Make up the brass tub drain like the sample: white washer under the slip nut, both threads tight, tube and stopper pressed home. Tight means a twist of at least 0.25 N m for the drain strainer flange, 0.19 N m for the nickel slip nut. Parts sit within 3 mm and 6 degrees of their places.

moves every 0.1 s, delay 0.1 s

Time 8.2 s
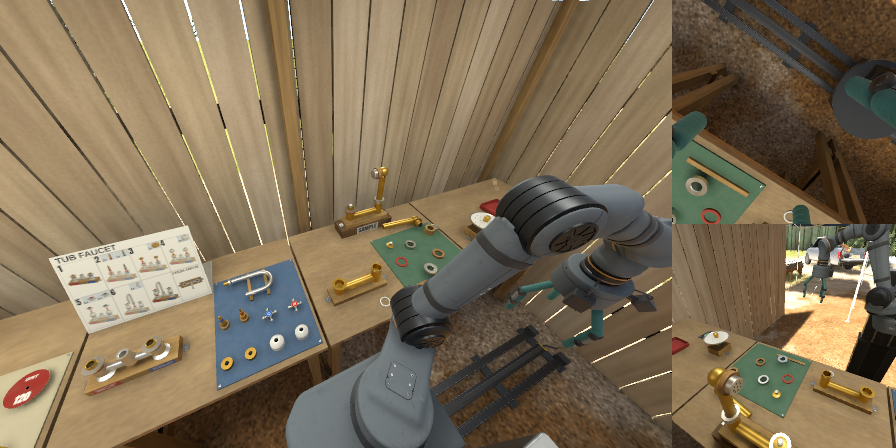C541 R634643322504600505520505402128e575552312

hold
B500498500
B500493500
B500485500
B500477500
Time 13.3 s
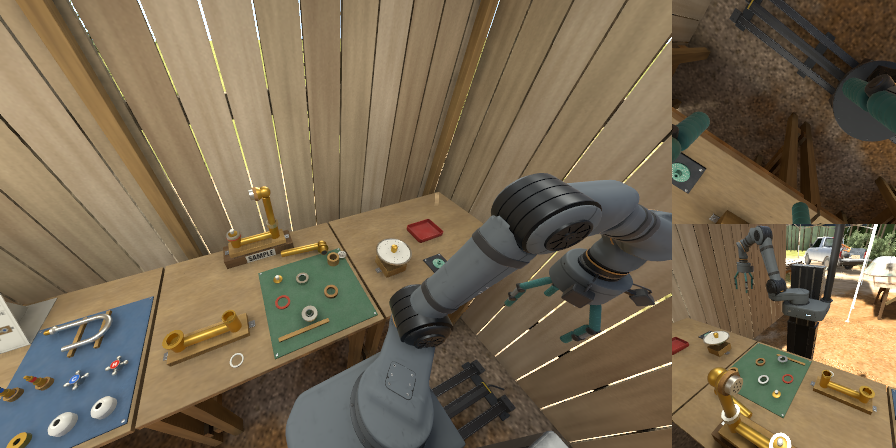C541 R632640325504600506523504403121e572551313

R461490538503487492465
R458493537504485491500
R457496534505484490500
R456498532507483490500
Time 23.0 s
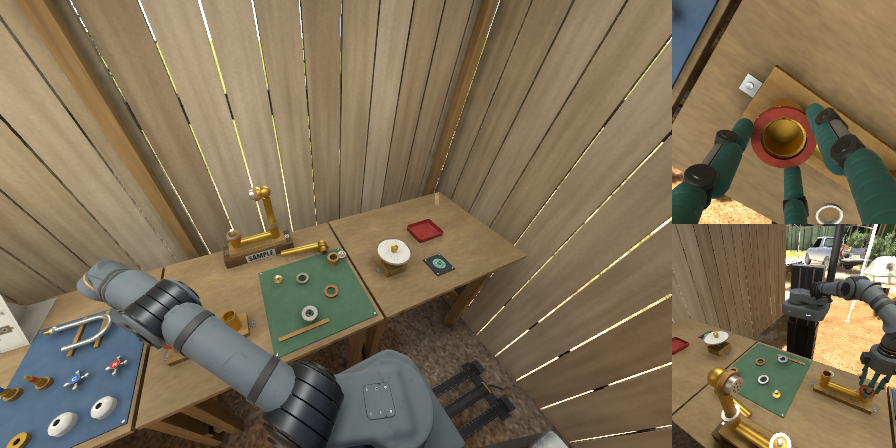C541 R376683321500600500480500598056e428597298

Re502520493
Re501518495
hold
R500502500
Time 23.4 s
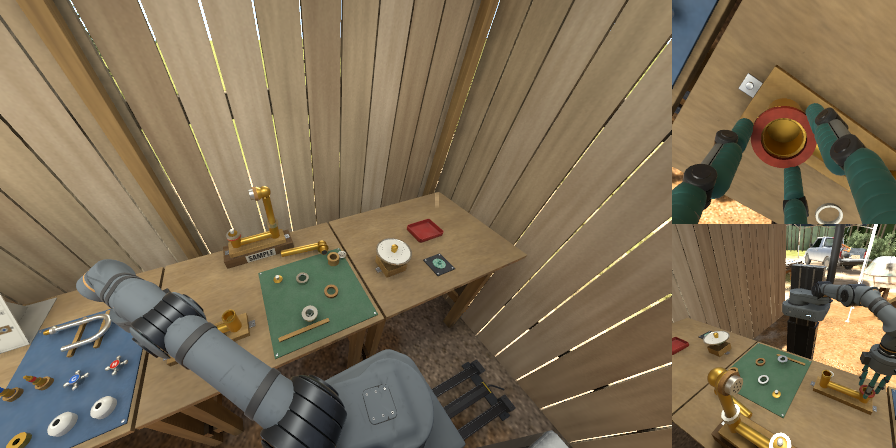C541 R376683321500600500480500598056e428604296

hold
hold
R500500500
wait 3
R500500500500500500514
hold
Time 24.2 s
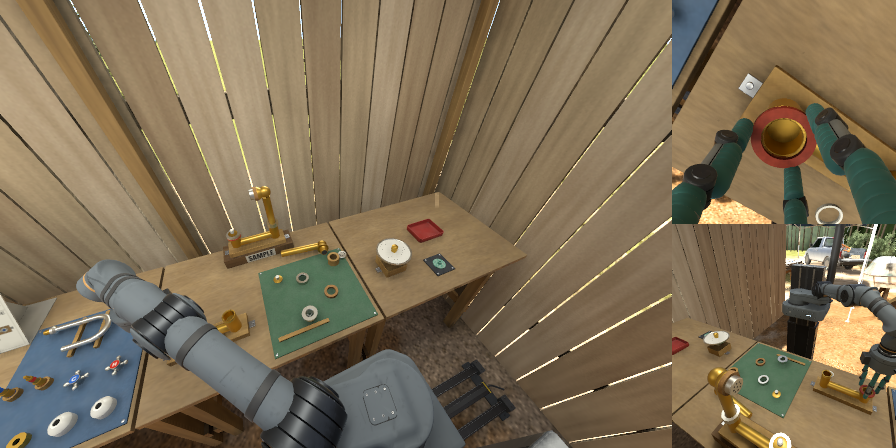C541 R376683321500600500480500598055e428604295

hold
hold
R500498500
R500490500
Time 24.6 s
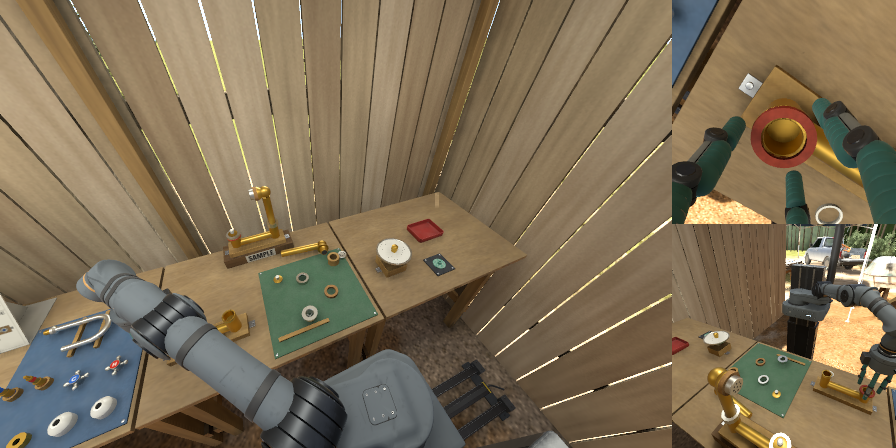C541 R376683321500600500480500598070e428604295

R500484500500499500500
R500488500e501485502
Re500483504
Re501484504
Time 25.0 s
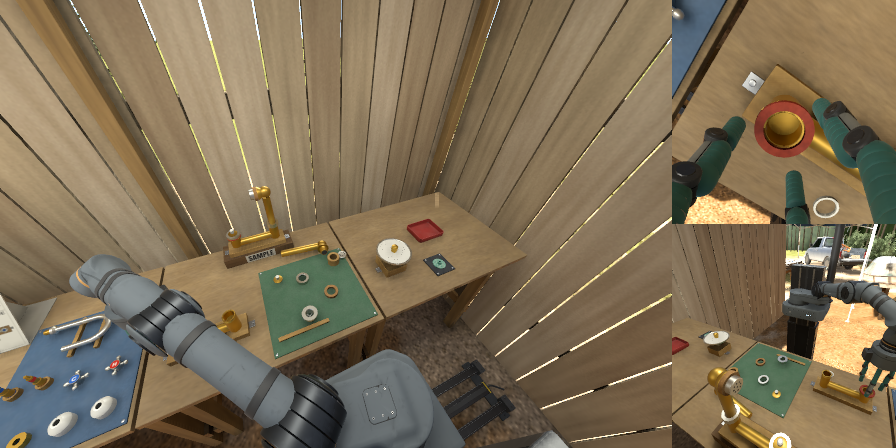C541 R376678321500600500479500598070e428600296

Re500484506
Re500486506
Re501487506
Re501489507
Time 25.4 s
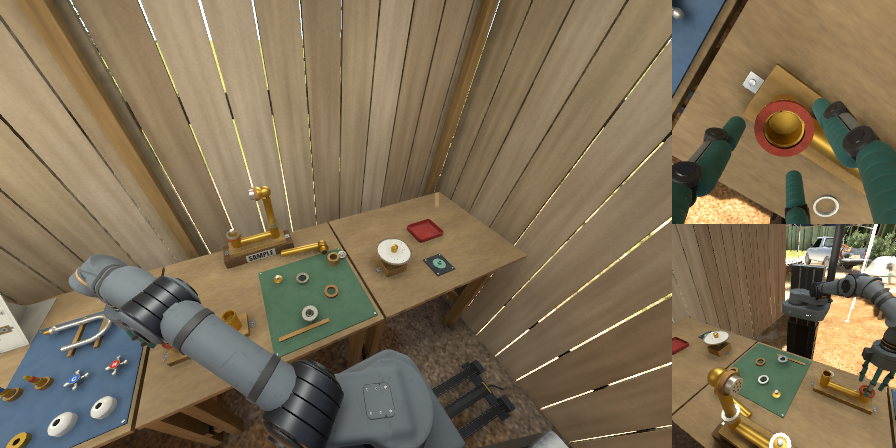C541 R376678321500600500479500598070e428594298

R504493505501499502509
R513480514502496504500e518469503
R520475518503493506500
R524481520504493508500
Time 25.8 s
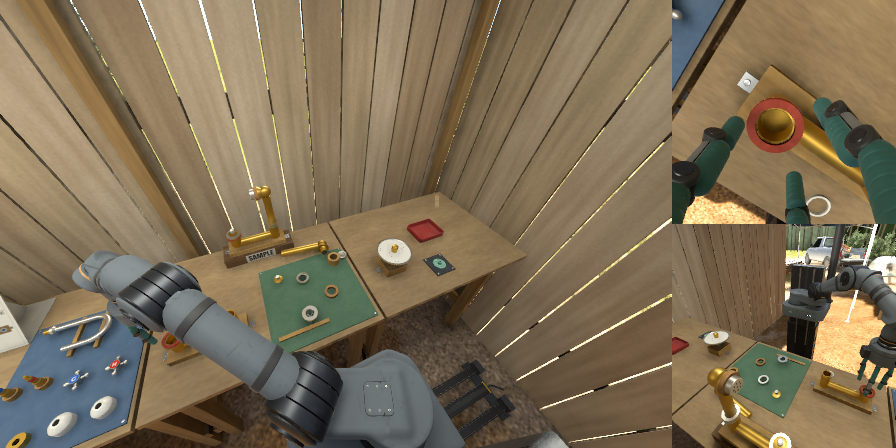C541 R379674324497600502476498597074e433584300

R525488519505493509500
R527490518506492509500
R528492517507491509500
R529494517509490509500
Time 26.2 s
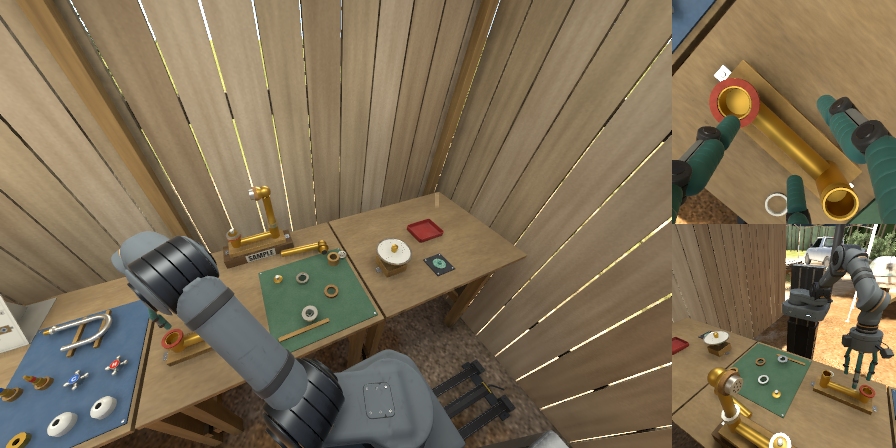C541 R389668333482598508466487593079e447569299

R531495517510490508500
R535496516510489506500
R542498517511486503500
R550500520512484498500
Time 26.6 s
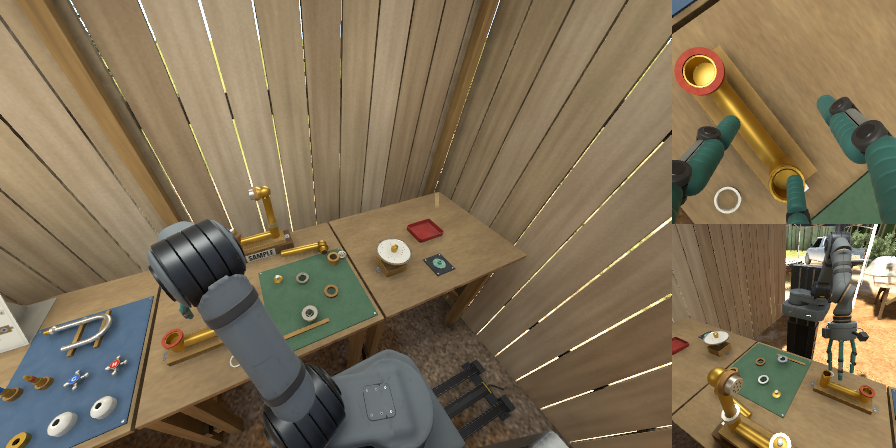C541 R403665340467593517455469584079e461559297

R555502519511483495500
R557505516510481492500
R559508514509481489500
R560511510506481487500
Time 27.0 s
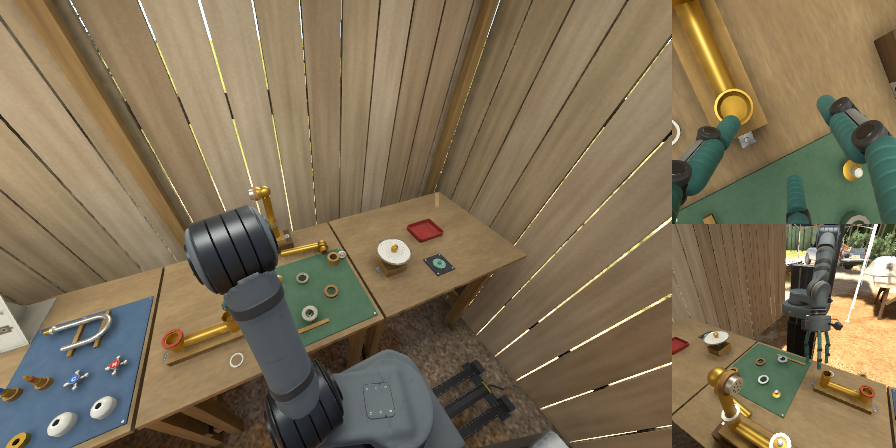C541 R426665348466591524434459562079e473554298

R559514507501482484500
R559517505495483481500
R559520503492483481500
R558522500489485483500
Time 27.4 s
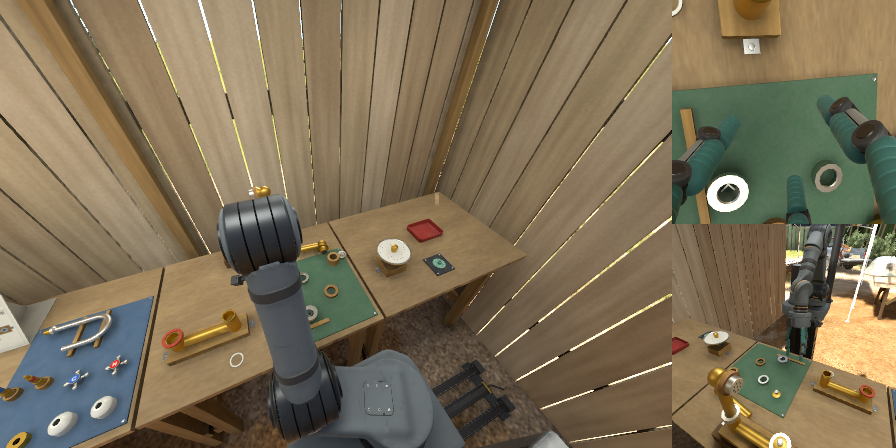C541 R452670352480596519412474539079e479553304

R552524496489487486500e506511532
R544527495491490490500
R531525495494493493500
R517519498497496496500
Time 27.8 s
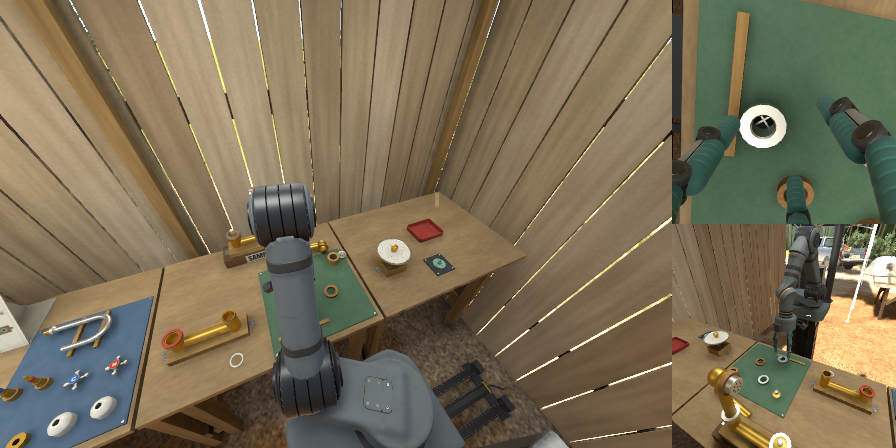C541 R474681351497600503403496522079e483557318

R507512498
hold
hold
hold
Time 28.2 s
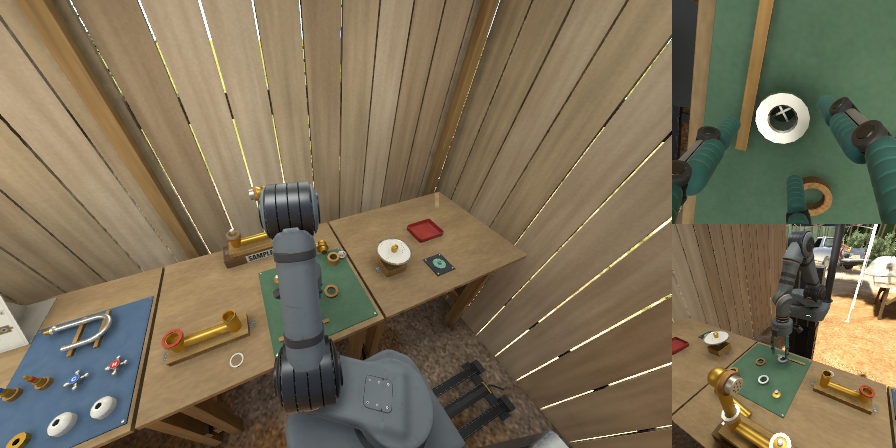C541 R479686350500600500402500519079e484560324

hold
R499511499
R498522498
R499525498
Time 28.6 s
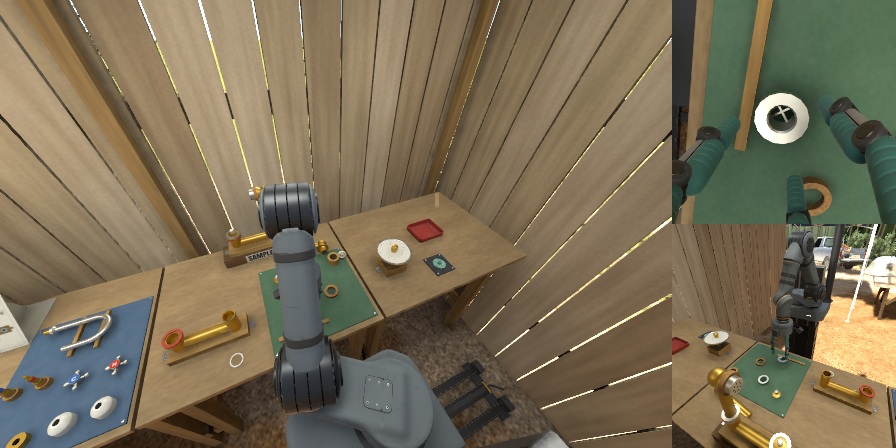C541 R479688350500600500402500519079e483561325

R500522499
R500513499
R500504500
hold
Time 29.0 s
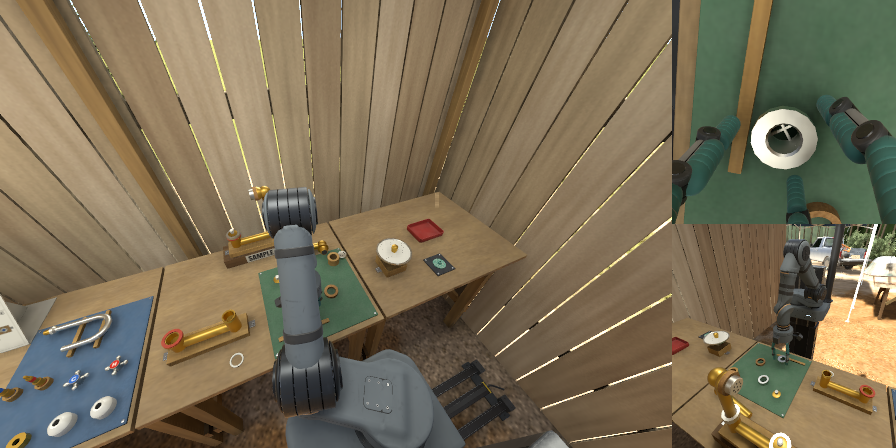C541 R478697349500600500402500519079e482567331

R500500500501499500470
hold
R500500500500500500500
hold
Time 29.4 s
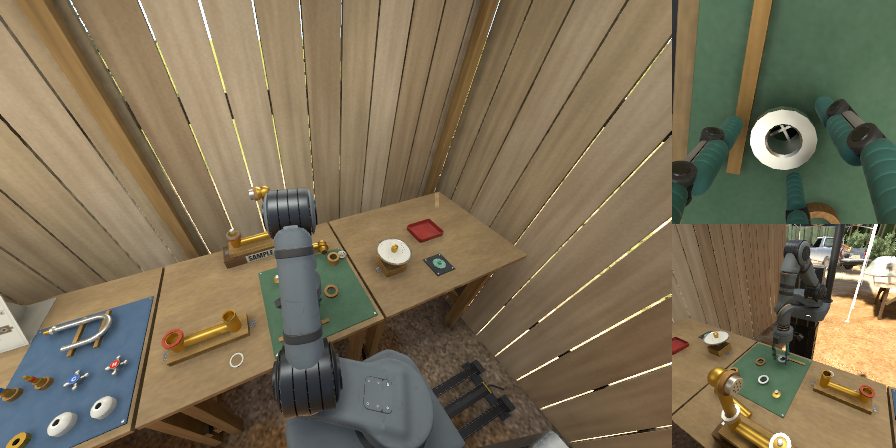C541 R478697349500600501402500518070e482567331

hold
hold
hold
hold
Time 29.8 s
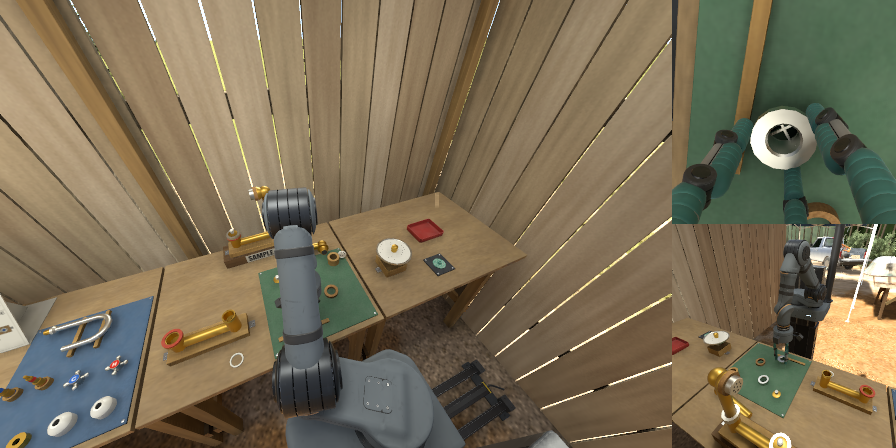C541 R478697349500600501402500518056e482567331

hold
hold
R500490500
R499477500500499500500
R495462498501493501500
